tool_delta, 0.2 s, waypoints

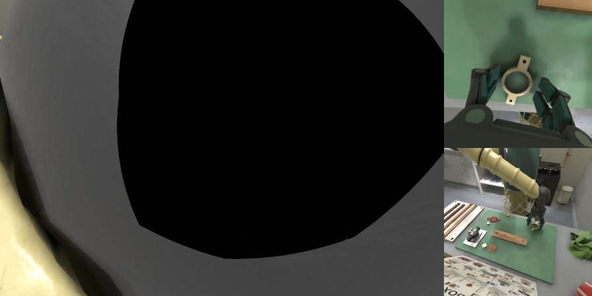R -179 497 432, 0 100 0, 23 0 -97, 75. Base. Camera 1361, 10 80 60, 99 -12 0

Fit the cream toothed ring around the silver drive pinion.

R500500510500500500500 B500500500
